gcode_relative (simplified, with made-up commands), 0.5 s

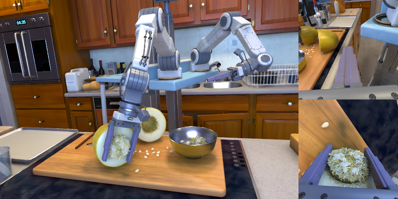R 447 -734 59, -13 -34 -93, -32 -87 37, 70. L 516 -210 226, -76 -60 -24, -62 79 0, 0. Camera 911 -1108 363, -63 74 -22, 77 63 -7

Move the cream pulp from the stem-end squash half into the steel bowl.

T1 G91 G1 X0.1 Y0.0 Z0.0 A-0.2 B0.0 C0.0 S61.9
T2 G91 G1 X0.0 Y0.1 Z0.0 A0.0 B0.0 C0.0 S0.1
